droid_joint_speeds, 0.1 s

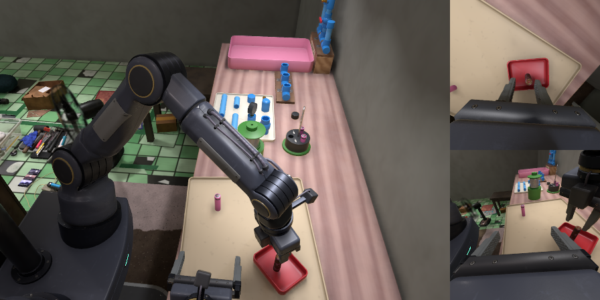R joints 3 34 5 116 65 52 39, 406 8 942, 0 93 -37, 100 0 0, 110. L joints -21 45 1 80 -32 60 -112, 557 70 909, 15 9 -98, 51 -86 0, 40. Torso joints 462. Base. Camera 470 -328 1587, -7 73 -68, 100 10 0

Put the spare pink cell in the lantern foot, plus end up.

[0.00, 0.00, 0.00, 0.00, 0.00, 0.00, 0.00, 0.00, 0.11, -0.56, -0.01, 0.68, -0.04, -0.15, -0.03, 0.64, 0.000, 0.000, 0.000, 0.00]
